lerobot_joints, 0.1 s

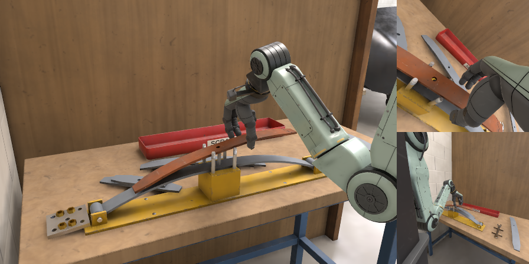R joints 13 2 131 -18 -98 7, 499 -154 160, -7 -14 -99, 86 -52 1, 65, tips 19 14 148, 31 98 150, 8 98 150, -14 50 77. Torso joints 734. Base. Camera 85 653 516, 53 -77 -35, -82 -57 0
{"j1.pos": 13.3, "j2.pos": 2.1, "j3.pos": 131.0, "j4.pos": -17.8, "j5.pos": -97.7, "j6.pos": 6.8, "grip.pos": 56, "thumb_x.pos": 19.2, "thumb_y.pos": 14.2, "thumb_z.pos": 148.3, "index_x.pos": 30.6, "index_y.pos": 97.8, "index_z.pos": 150.2, "middle_x.pos": 8.0, "middle_y.pos": 97.9, "middle_z.pos": 149.6, "ring_x.pos": -13.6, "ring_y.pos": 49.7, "ring_z.pos": 76.5, "t1.pos": 734.4, "forward.pos": 0.0, "left.pos": 0.0, "turn_left.pos": 0.0}

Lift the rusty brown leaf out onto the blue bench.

{"j1.pos": 13.3, "j2.pos": 2.1, "j3.pos": 131.0, "j4.pos": -17.8, "j5.pos": -97.7, "j6.pos": 6.8, "grip.pos": 56, "thumb_x.pos": 19.2, "thumb_y.pos": 13.7, "thumb_z.pos": 148.2, "index_x.pos": 30.6, "index_y.pos": 97.6, "index_z.pos": 149.9, "middle_x.pos": 8.0, "middle_y.pos": 98.1, "middle_z.pos": 149.6, "ring_x.pos": -13.6, "ring_y.pos": 48.1, "ring_z.pos": 79.4, "t1.pos": 734.5, "forward.pos": 0.1, "left.pos": 0.0, "turn_left.pos": 0.0}
